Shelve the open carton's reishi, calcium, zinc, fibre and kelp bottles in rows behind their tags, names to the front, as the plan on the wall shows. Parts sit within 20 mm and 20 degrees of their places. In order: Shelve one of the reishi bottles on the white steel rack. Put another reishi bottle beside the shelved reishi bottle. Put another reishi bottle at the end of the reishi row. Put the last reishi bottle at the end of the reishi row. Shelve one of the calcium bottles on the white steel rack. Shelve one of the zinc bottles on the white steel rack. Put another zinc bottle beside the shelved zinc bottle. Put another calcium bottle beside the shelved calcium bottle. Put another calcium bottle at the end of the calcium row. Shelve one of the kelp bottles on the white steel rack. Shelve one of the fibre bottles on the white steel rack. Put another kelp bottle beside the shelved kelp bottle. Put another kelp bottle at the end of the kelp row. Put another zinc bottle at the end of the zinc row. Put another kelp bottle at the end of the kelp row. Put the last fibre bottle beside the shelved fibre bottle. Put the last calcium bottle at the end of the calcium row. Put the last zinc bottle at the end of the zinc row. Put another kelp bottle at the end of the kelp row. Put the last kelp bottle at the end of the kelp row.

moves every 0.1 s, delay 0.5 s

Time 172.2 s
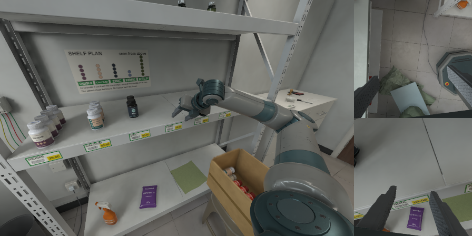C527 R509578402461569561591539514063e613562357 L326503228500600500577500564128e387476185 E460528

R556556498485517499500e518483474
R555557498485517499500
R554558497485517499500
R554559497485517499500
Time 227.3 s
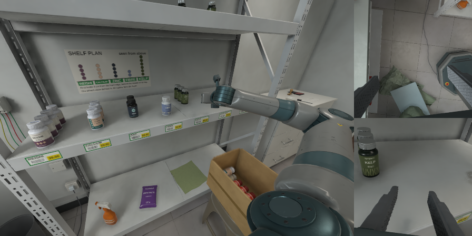C527 R552567434504543590600501495059e628552342 L326502228500600500577500564128e387476186 E460528

R548558467482518499500e505494491
R547558468482518499500e503495494
R545559468482518499500e501497498
R544559468482518498500
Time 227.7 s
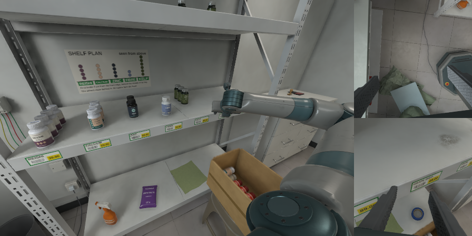C527 R570582422520559578597498477059e634545334 L326502228500600500577500564128e387476186 E460528

R543559467483518498500
R542560466483518498500
R541560466483518498500
R540560466483518498500
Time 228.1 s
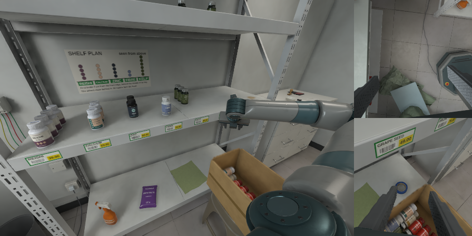C527 R585600412534572560591490460059e636542329 L326502228500600500577500564128e387476186 E460528

R539559466483519498500
R538559465483519498500
R537559464483519497500
R536558464483519497500
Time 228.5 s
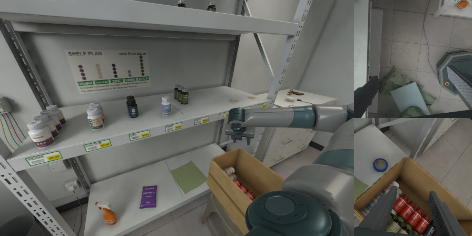C527 R599619402545581538582480446059e636542330 L326503228500600500577500564128e387476186 E460528

R535558464483518497500
R534557464484518496500
R533558463484518496500
R531556464485518496500
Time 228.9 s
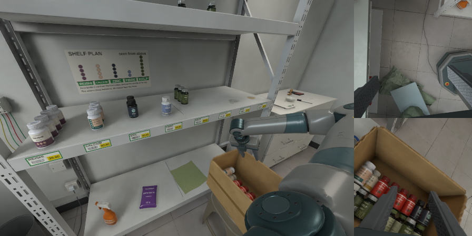C527 R611639392552585512569467436059e634544333 L326503228500600500577500564128e387476186 E460528

R528552466485517496500
R524544471487515496500
R519536476490512496500
R514526482493508497500
